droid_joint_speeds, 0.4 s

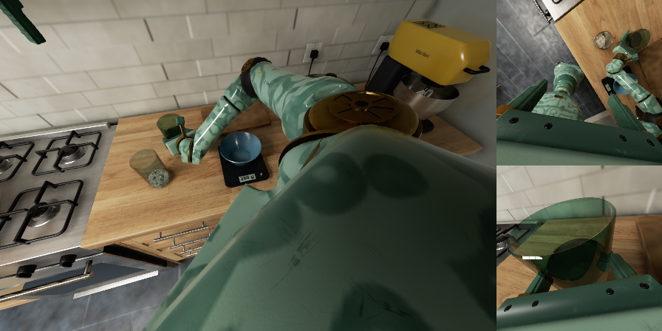R joints 81 45 -123 97 18 -83 -30, 585 -342 978, 87 -33 -36, -35 -94 0, 83. L joints 138 -10 -102 51 -90 130 -164, 405 -78 1395, 0 0 -100, 0 -100 0, 110. Torso joints 428. Camera 76 -63 1455, 30 -51 -81, -86 -51 0

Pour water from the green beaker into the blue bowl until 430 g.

[0.00, 0.00, 0.00, 0.00, 0.00, 0.00, 0.00, 0.34, 0.00, 0.00, 0.00, 0.00, 0.00, 0.00, 0.00, 0.00, 0.000]
